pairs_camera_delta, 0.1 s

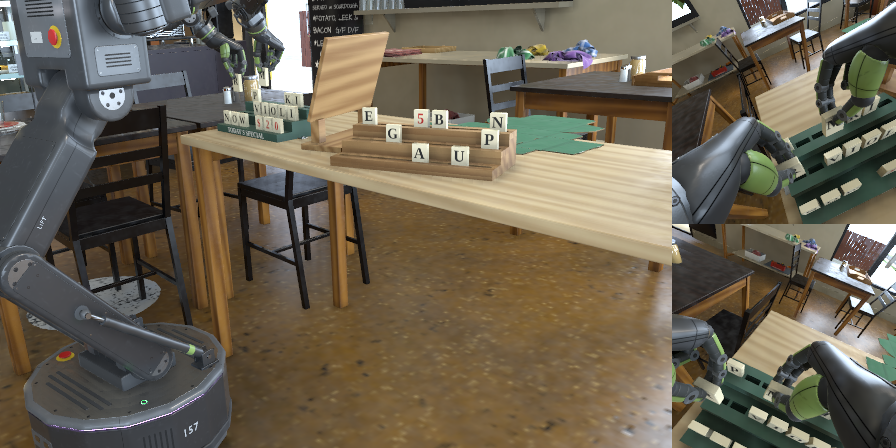R -220 -474 1945, -20 83 52, 73 -23 64, 7, tips 15 35 124, 24 57 125, 6 56 125, -10 43 56, -22 42 51. L -311 -470 2002, 22 97 7, -76 22 -61, 7, tips 14 -34 125, 23 -57 125, 7 -56 125, -10 -43 56, -22 -42 51. Base. Camera 1127, -4 -95 -32

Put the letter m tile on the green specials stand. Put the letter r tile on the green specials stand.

R: position x=+16 y=+1 z=+34 rotation rx=+0.3 ry=+0.0 rz=+0.0 grip=-7 thumb thumb_x=+0 thumb_y=+17 thumb_z=-6 index index_x=-1 index_y=-7 index_z=-3 middle middle_x=-1 middle_y=-12 middle_z=-6 ring ring_x=+0 ring_y=+0 ring_z=+0 little little_x=+0 little_y=+0 little_z=+0 | L: position x=+9 y=+15 z=+18 rotation rx=+0.5 ry=-0.2 rz=+0.6 grip=-7 thumb thumb_x=+0 thumb_y=-19 thumb_z=-6 index index_x=-1 index_y=+6 index_z=-2 middle middle_x=-1 middle_y=+12 middle_z=-6 ring ring_x=-1 ring_y=+0 ring_z=+1 little little_x=+0 little_y=+0 little_z=+0 | base forward=+0 left=+0 turn_left=+0.0
